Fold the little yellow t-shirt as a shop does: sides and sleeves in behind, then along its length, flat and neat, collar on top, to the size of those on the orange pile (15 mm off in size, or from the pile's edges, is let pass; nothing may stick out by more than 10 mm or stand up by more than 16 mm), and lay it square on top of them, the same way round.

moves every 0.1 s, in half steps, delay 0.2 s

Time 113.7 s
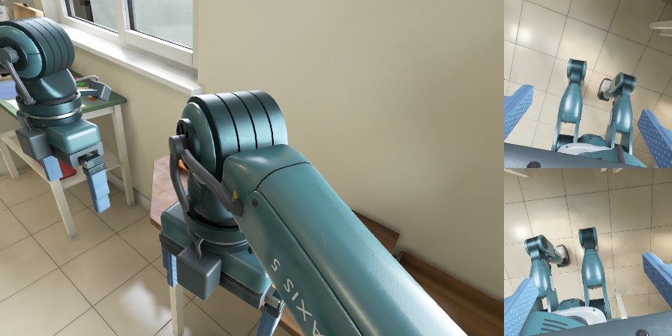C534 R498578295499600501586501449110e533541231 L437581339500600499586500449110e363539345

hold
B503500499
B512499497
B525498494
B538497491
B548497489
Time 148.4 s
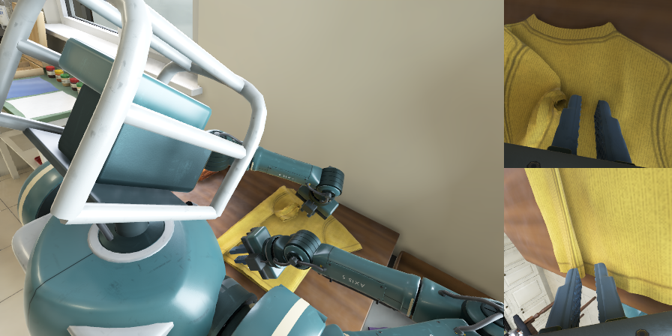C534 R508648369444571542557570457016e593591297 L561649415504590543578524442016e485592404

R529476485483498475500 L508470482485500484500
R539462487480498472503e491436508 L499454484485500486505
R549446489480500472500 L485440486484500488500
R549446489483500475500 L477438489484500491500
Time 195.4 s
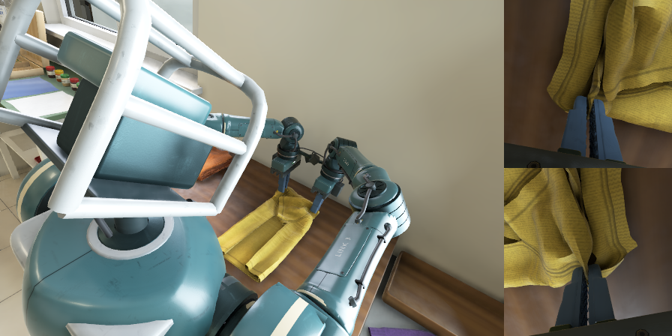C534 R566643414487599495559512580004e564576343 L541644434506600495440500420006e464587421

R484468479507500496508 L484470479
R482464476503500497500 L481466479
R478462472503500497500 L480462475
R478460469504500496500 L476460470
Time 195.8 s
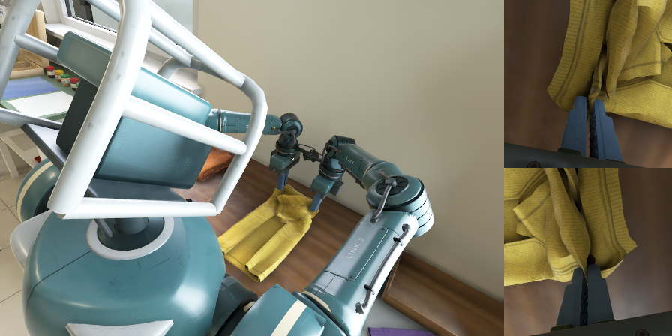C534 R563638410492600501560504580004e568567336 L538639431506600496440500420006e460584423

R475460466504500496500 L474460467
R474462465 L472464466
R472466466 L471466464
R472472466 L472472463
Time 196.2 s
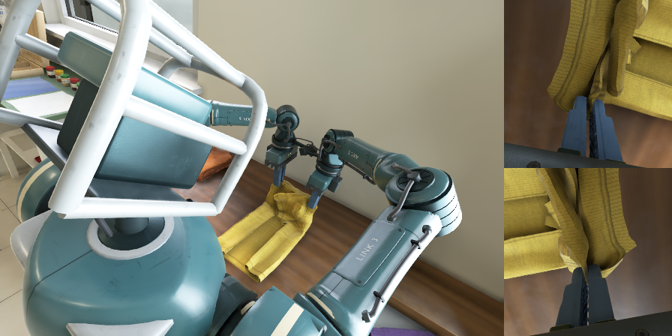C534 R558629404495600504560500580004e570558328 L533630424506600496440500420006e454579425

R474476465 L474476465
R476482467 L475482469
R479486470 L478488472501500501500
R482492473 L480492475
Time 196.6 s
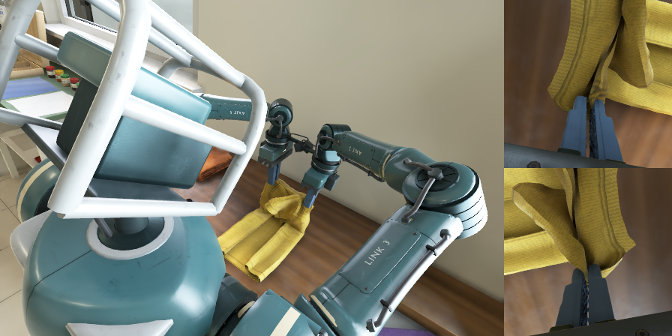C534 R552624397495600504560500580004e571553322 L527625417506600496440500420006e449576426

R484494476 L484494479
R491498487 L491498487
hold
hold
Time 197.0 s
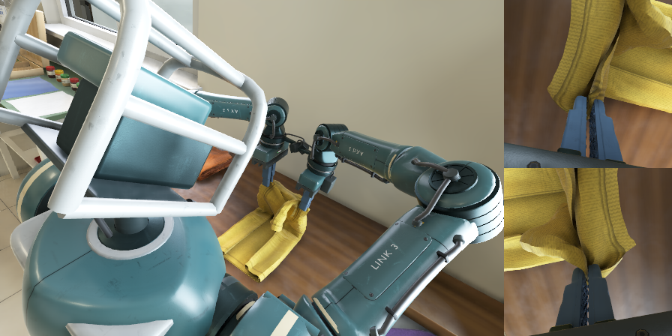C534 R549622392495600504560500580004e571550319 L523623412505600496440500420006e447575426

hold
hold
hold
hold
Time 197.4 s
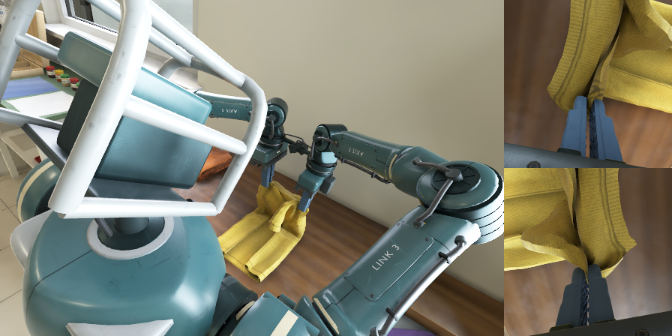C534 R549622392495600504560500580004e571551319 L523623412505600496440500420006e447575426

hold
hold
hold
hold
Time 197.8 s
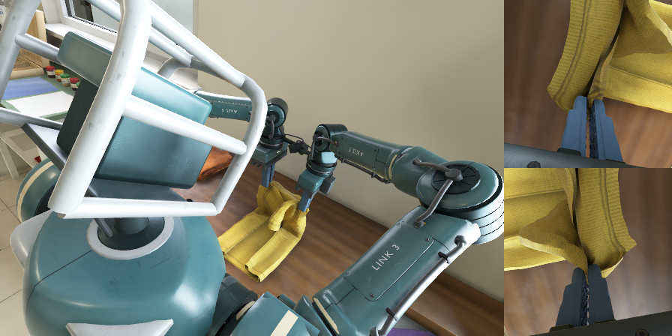C534 R549622392495600504560500580004e571551319 L523623412505600496440500420006e447575426

hold
hold
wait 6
R506500510501500499500 L506500510
R516502521504500499500 L516500521500500497500
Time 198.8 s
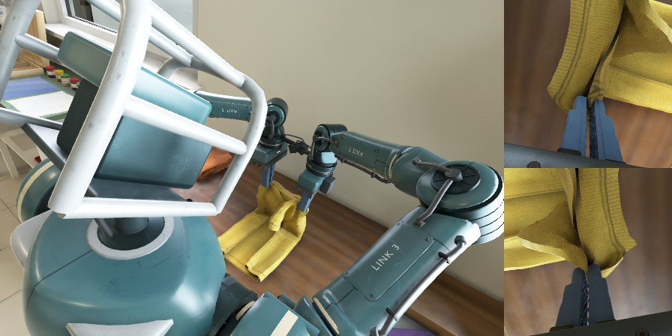C534 R549622392495600504560500580004e571551319 L523623412505600496440500420006e447575426

R524504530504500499500 L524504530503500497500
R526506533504500496500 L526506533504500496500
R529510538504500496500 L529510536504500496500
R529514541504500496500 L530514540506500495500
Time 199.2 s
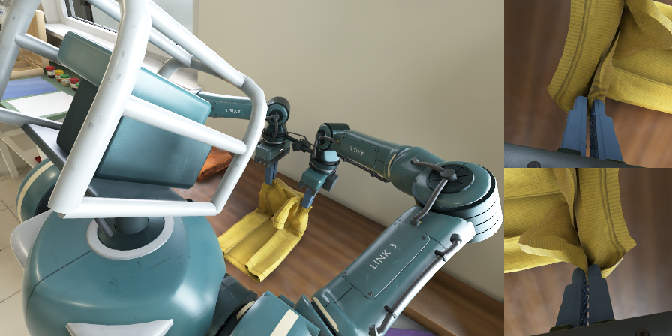C534 R553623397496600507560497580004e571553322 L527624417507600498440502420006e449576426

R532520541507500496500 L532520541507500496500
R530524540507500496500 L530524540507500496500
R529526538507500496500 L529528538504500496500
R528530537506500495500 L528530537506500495500
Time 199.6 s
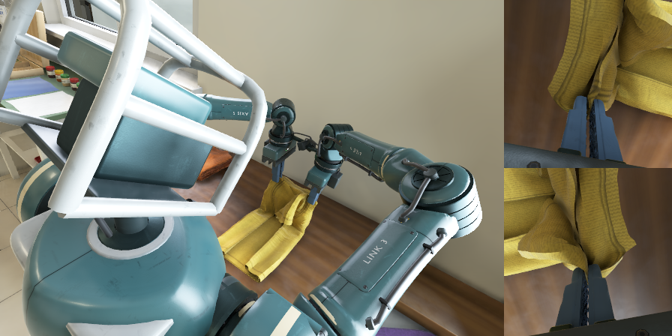C534 R559626405499599510560492580004e570557327 L534627425510599502440507420006e454578424

R524530533504500496500 L525532531
R520532528504500496500 L523532525504500496500
R518528524504500496500 L518530524504500496497
R513524518 L514526519
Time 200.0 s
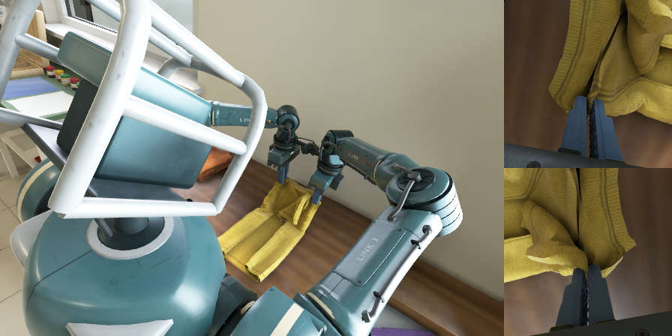C534 R565633412502599514560488579004e569562332 L539634432513599505440511420006e458582423

R508514509503500500500 L509514510503500497500
L503504503501498499508
R503500500501500499500
L499500501500500500508
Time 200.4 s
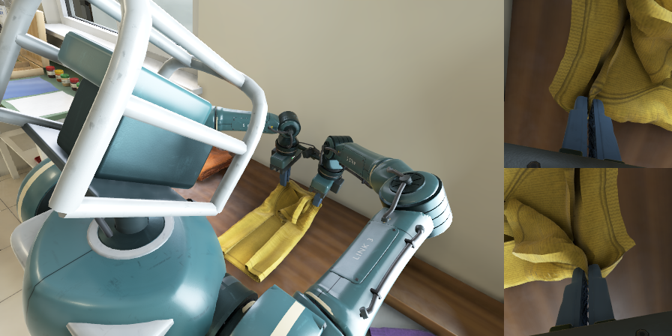C534 R567636414502599515559486579004e570565333 L541638435514599507441514420005e459584423

hold
L500500500
hold
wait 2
R501508504497500503500 L503508503500500503500
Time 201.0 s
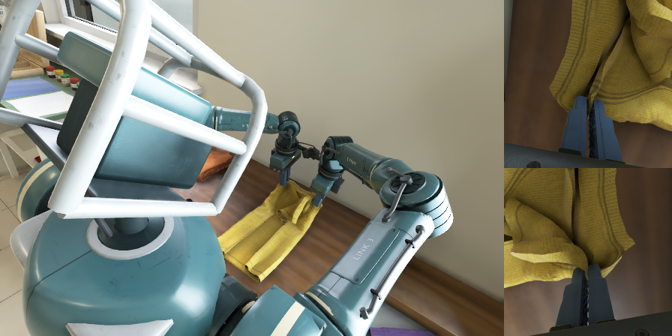C534 R567636414503599516559486579004e569565333 L541638435514599506441514420005e459584423

R505518509494500505500 L507520507498500504500
R506528510491500508500 L508530512496500504500
R508532512490500506500 L508532512493500504500
R506534513490500506500 L508534512493500504500
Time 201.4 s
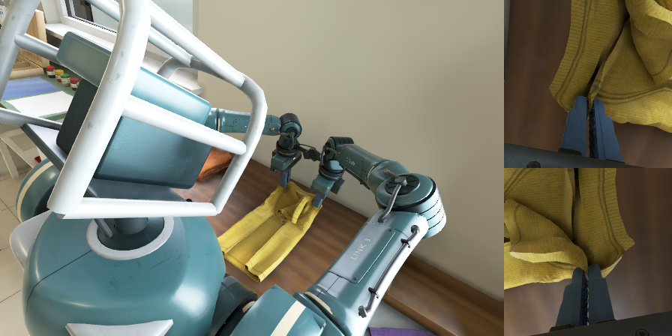C534 R568639416500599512560491580004e569569336 L542641436512599505441511420005e462586422

R506536513490500506500 L509536510493500507500
R506534510491500508500 L508532509493500507500
R505530509493500507500 L507530507494500505500
R505524506491500505500 L504524507496500504500
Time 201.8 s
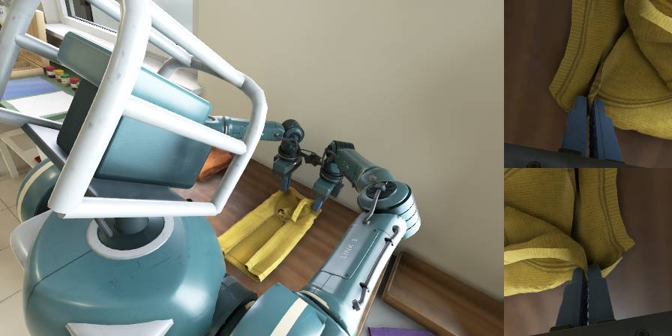C534 R569646418494600504560500580004e565578343 L544648438508600499440504420005e467590419

R503520503493500504500 L503520503496500504500
L501512501
R501504501 L500504500
L500500500
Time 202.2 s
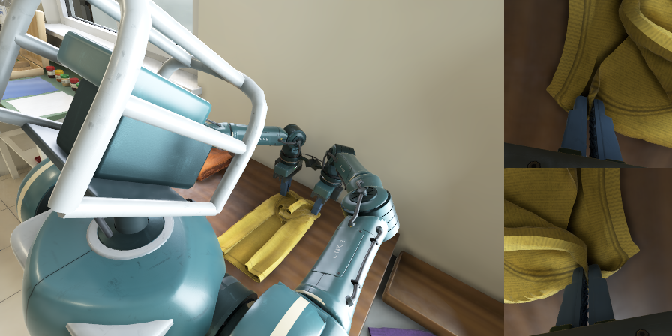C534 R570650419491600500560505580004e562583346 L545652439505600496440500420005e471593417

hold
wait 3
R500502500 L500502500
R500504500 L500504500
L500506500
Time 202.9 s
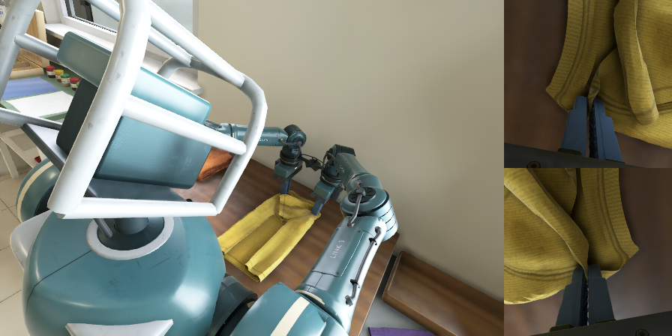C534 R570650419491600500560505580004e562583346 L545652439505600496440500420005e471593417

R500504500 L500506500
R500506500 L500506500
hold
hold
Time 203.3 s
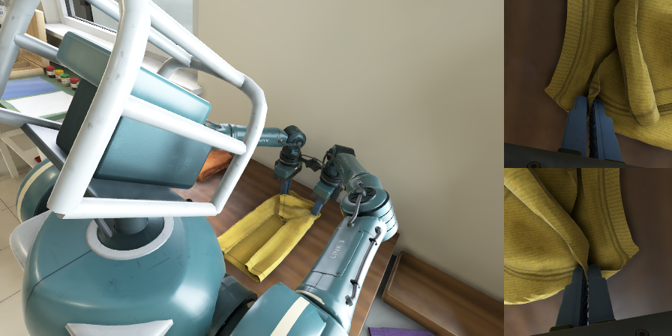C534 R570650419491600500560505580004e562583346 L544653439505600496440500420005e471593417

L500506500
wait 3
R500506500499500501510 L500504500500500500510
R503504503499500501509 L501504501500500500508
R504504507500500500513 L504504504499500501515
R505502509 L505504506
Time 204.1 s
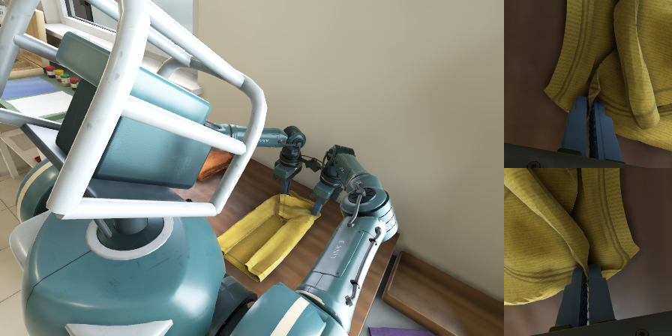C534 R570651419491600500560506580012e562584347 L544653439505600497440501420011e471593417

R507502507500500500516 L507504507499500499513
R508502509 L507504507
R506502510500500500508 L507504507500500500508
R505502509 L507504507
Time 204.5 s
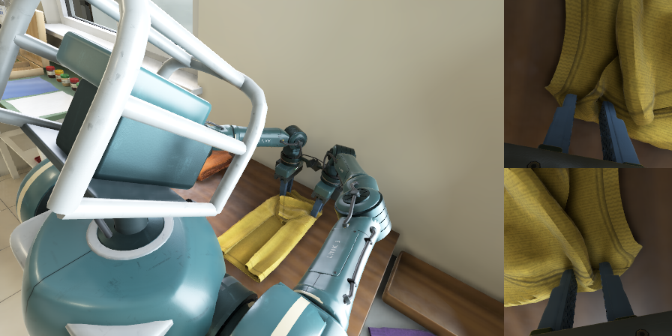C534 R571651421491600500560505580028e559586349 L546653441506600496440500420029e473594415

R505504509500500500508 L507504507500500500508
R505504509 L507504507
R507504507 L504504507
R505506506 L504504507
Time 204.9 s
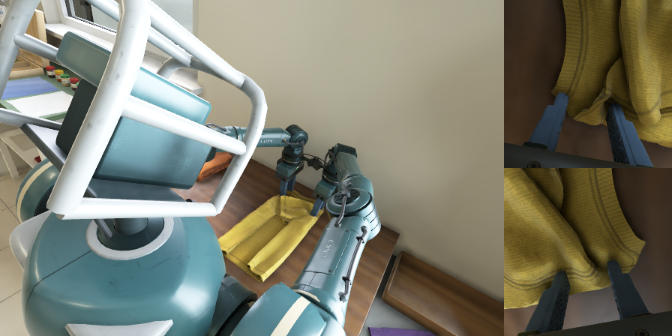C534 R572651422491600500560505580044e556589351 L547653442505600496440500420044e476594412

L504504504
hold
hold
R503498503 L503496503
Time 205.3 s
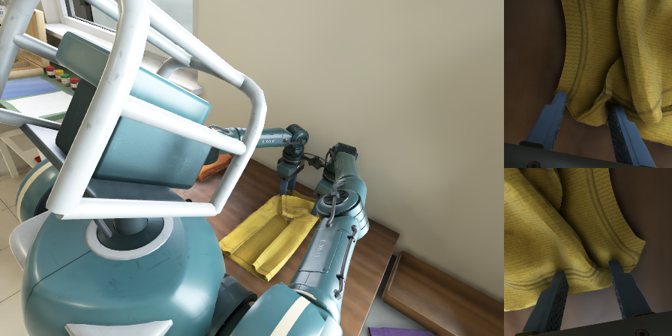C534 R573651423491600500560505580044e554591352 L547653443505600496440500420044e478595411

R504488504499500499500 L503486503
R501472504503500497500 L503470503503500497500
R500458500506500495500 L500460500504502496504
R505462493507494496500 L495464497503506497500
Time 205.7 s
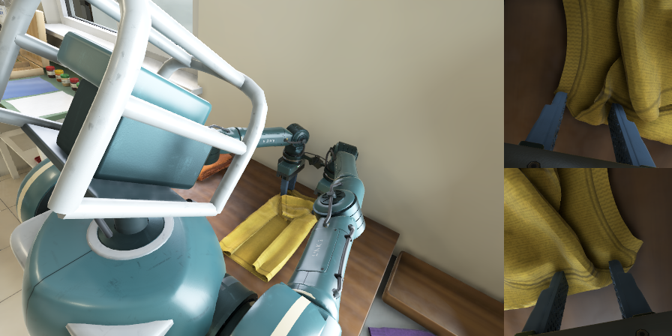C534 R573649424492600500560505580044e553590353 L548651443505600496440500420044e477593412

R502476487507488499500 L493474493501512499503
R502482485506484500500 L492480491501516501500
R502482482507482499500 L491480487501520501505
R504482478507478499500 L487480485501522501500
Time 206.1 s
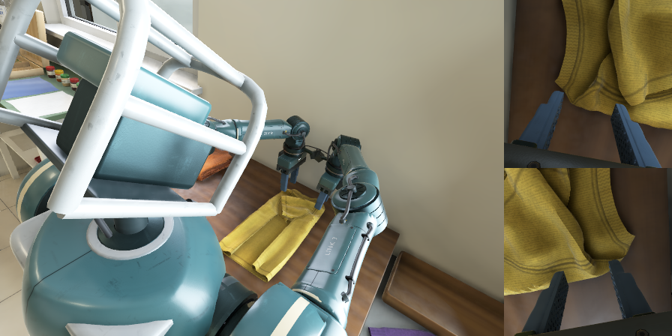C534 R574643422494600504555500583044e562580346 L547645442507600498436503423051e473589415

R506480473508476500503 L486480481501524499505
R504478472510474499500 L486478475503524500500
R505480469509474498500 L485478471501526501506
R503480465509472498500 L482480465501528501500
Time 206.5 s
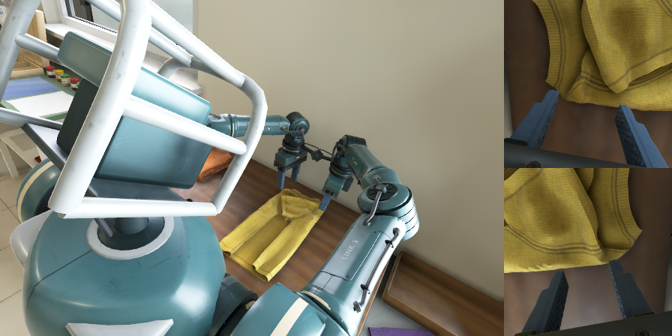C534 R574639417493599509541495591047e570574337 L544640439506600498424504435061e468586418

R505480463510472496500 L479482462501528501506
R505480461513470496500 L478484458503530500500
R504480456512468495500 L479486452501532501506
R504482453512468495503 L479490449501534501500
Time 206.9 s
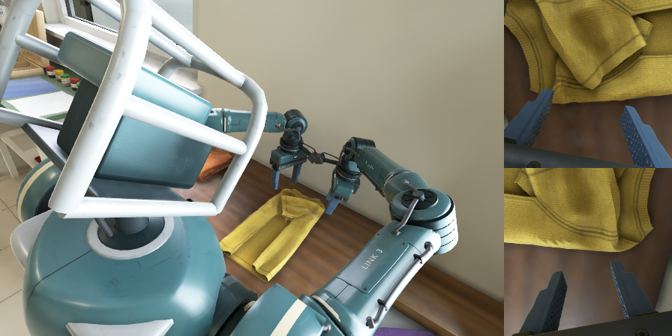C534 R575635410494599515522487597047e577569326 L540636431505600499413504451073e462584421

R504484453512466495500 L478490445501534501507
R503486452512466495500 L476494443501534501500
R501486451512466492500 L478498442501534501507
R500486452512466492500e519490437 L479502441501534501500
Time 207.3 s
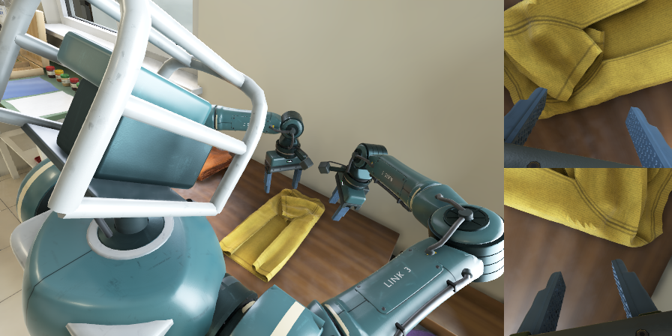C534 R576631400493597522497478597050e583566313 L535634420504600499403504474086e458582423

R500488452512466492500 L481504442501534501506
R499490450512466492500 L479508444501534501500
R499492450512466489503 L480510445501532501500
R497494454512468489500 L483514448501532501500
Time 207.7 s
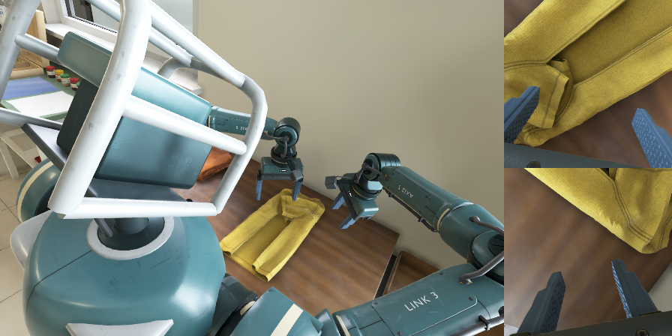C534 R576628390493595529472470591050e588565299 L531634408503600500400503499099e456582424

R497494457512470489500 L487516453500532503500
R497496460510470491500 L488520457500532503500
R495496461510470491500 L488522460501530501500
R494496463509472489500 L491524465500528500500
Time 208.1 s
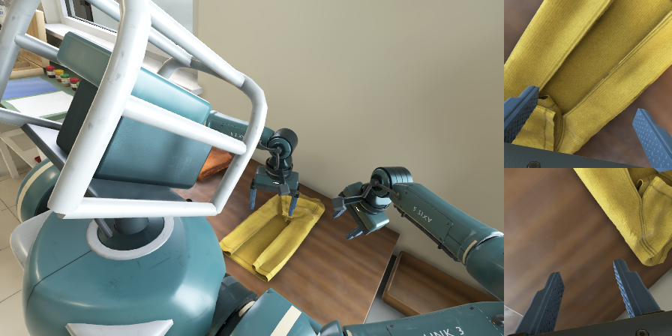C534 R575627381493593536449466579053e590568286 L527637397502600500403502522099e457583424

R493496466509474489500 L493524471500526500500
R493498471509476489500 L494524476501526501500
R493500474510478491500 L495524480501524501500
R493500477509478492500 L498524483500522503500
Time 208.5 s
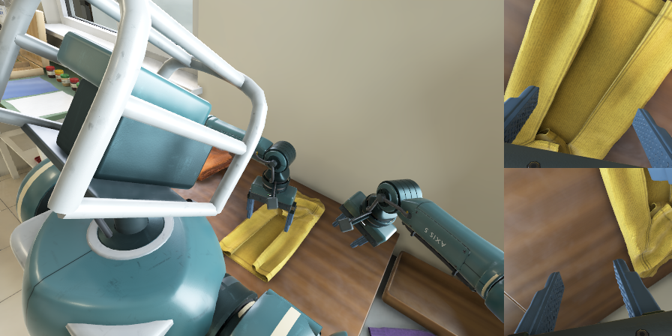C534 R574626373493591541432466565053e591571276 L525642390502600500409502542099e458586424

R494500478506480492503 L499524487499520501500
R492500483506484492500 L500522492500518500500
R492500485505486493500 L500518494500514500500
L500512497501508501500
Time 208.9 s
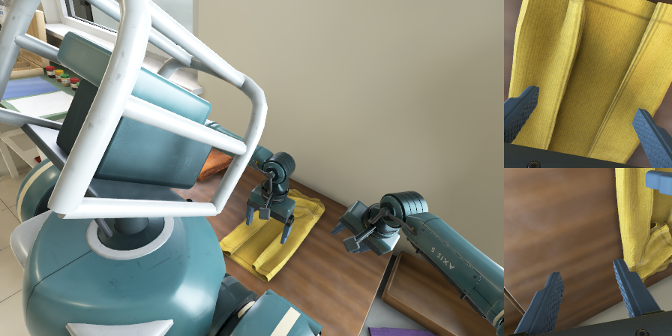C534 R572626368492589545421467552056e591574270 L525647387500600500417500556099e459588424

R500500497501496499500
L500500500500500500500
hold
L500500500
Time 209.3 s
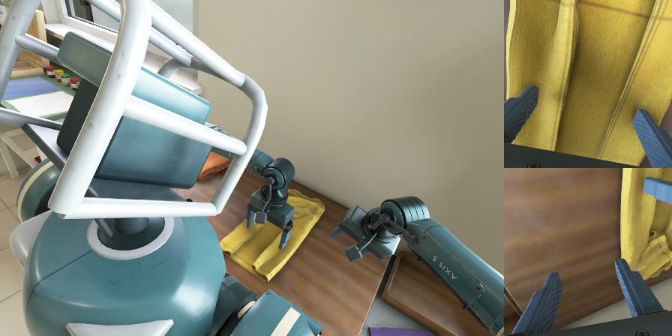C534 R572626367492588546418468547056e590575268 L525649387500600500420500560099e460589423

hold
hold
L500510500
L500518500
L500514500
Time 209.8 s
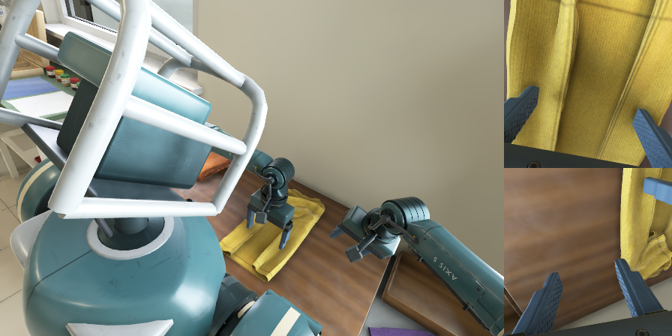C534 R572626367492588546418468547056e590575268 L525650387500600500420500560099e460589423

L500504500
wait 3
L500502500
L500506500
L500506500
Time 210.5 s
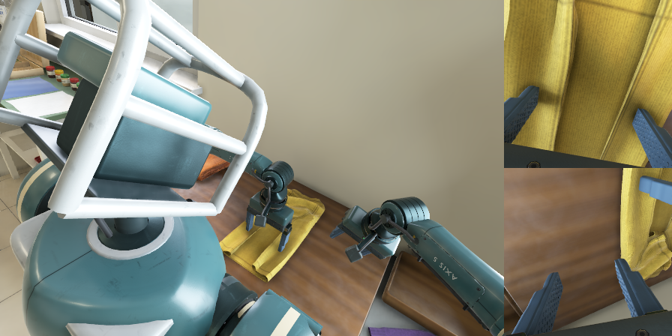C534 R572626367492588546418468547056e590575268 L525652387500600500420500560099e460590423

L500506500
L500506500
L500506500
L500506500
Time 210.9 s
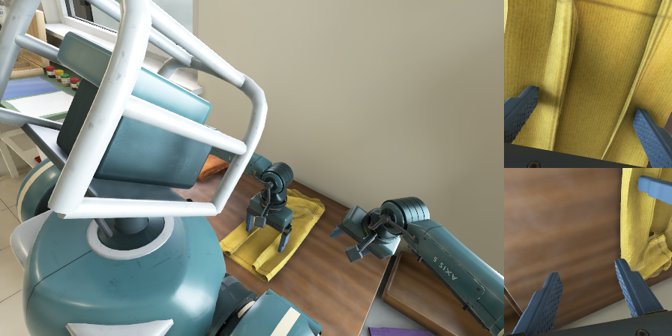C534 R572626367492588546418468547056e590575268 L525653387500600500420500560099e460591423

hold
hold
R500500500
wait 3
R500500500 L497504497
L492504491
L488504484
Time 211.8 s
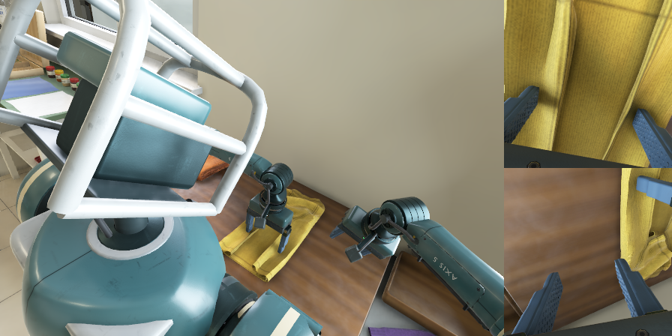C534 R572626367492588546418468547056e590575268 L525653387500600500420500560099e460591423

L484504479
L482504476
L479504473
L476504470
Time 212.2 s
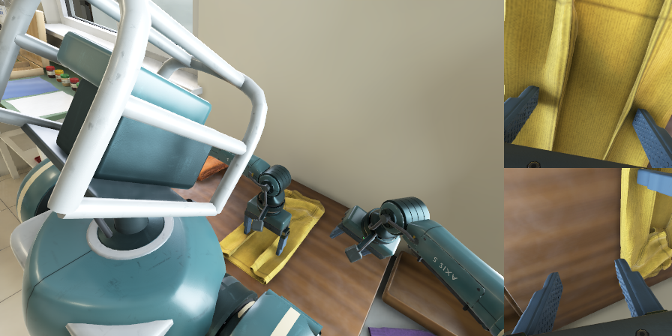C534 R572626367492588546418468547056e590575268 L522653383501600500420500560099e460591424

L478504469
L478504469
L476502470
L478502472
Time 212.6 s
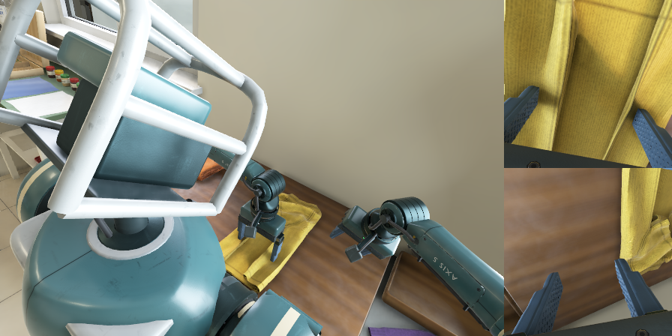C534 R572626367492588546418468547056e590575268 L518653378501600500420500560099e460591424

L479504473
L482504476
L484504479
L490502485
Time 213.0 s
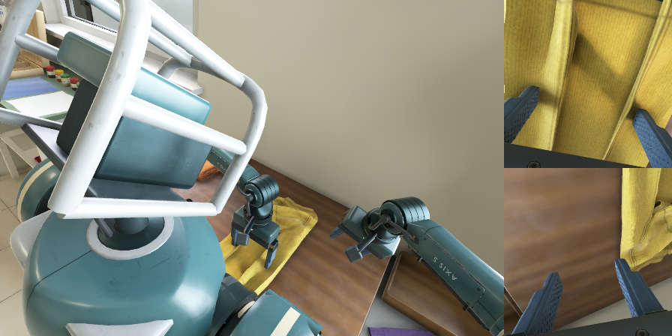C534 R572626367492588546418468547056e590575268 L514653372501600500420500560099e460591423

hold
L497504497
hold
hold
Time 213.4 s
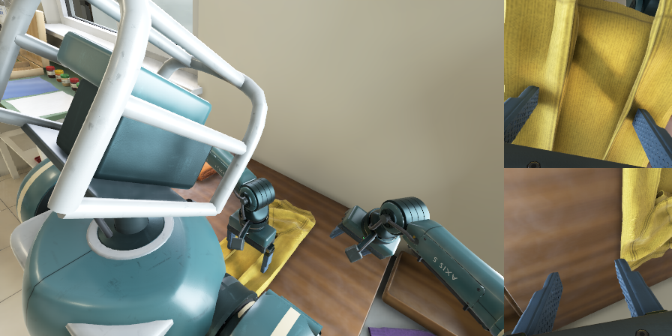C534 R572626367492588546418468547056e590575268 L512653370500600500420500560099e460591423

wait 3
R500496500e499490501 L499500499
R500486500e499478501 L499488499e500486500
R500470500e499466501 L499472499e500472500
R500456500e500460500 L500456500e500458500
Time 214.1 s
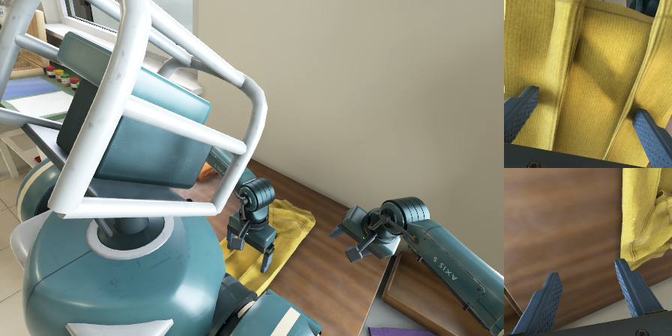C534 R572626367492588546418468547056e590573268 L512652370500600500420500560099e460589423

R500444500e500454500 L500446500e500450500
R500444500e500450500 L500444500e500448500
R500454500e500452500 L500452500e500452500
R500456500e500454500 L500454500e500452500
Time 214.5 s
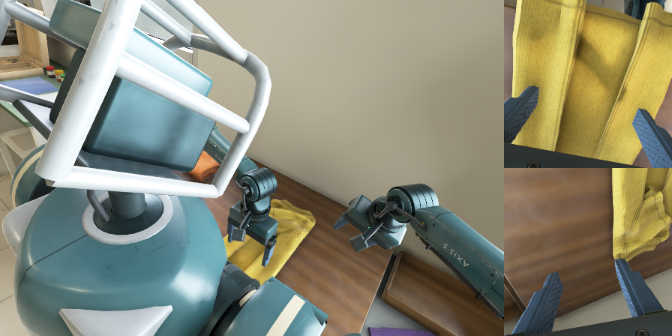C534 R572616367492588546418468547056e590564268 L512643370500600500420500560099e460580423

R500456500e500454500 L500456500e500454500
R500460500e500456500 L500460500e500458500
R500474500e501464501 L500474500e500468500
hold
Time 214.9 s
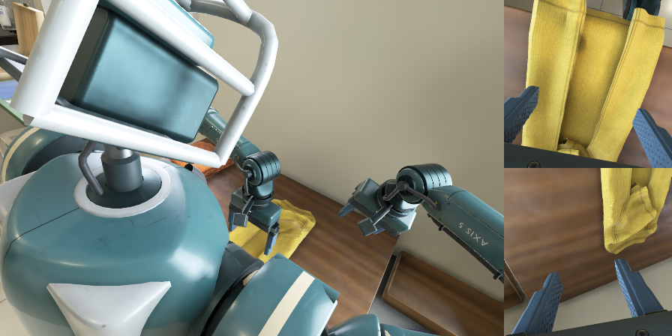C534 R572606367492588546418468547056e590554268 L512633370500600500420500560099e460570423

hold
hold
hold
hold
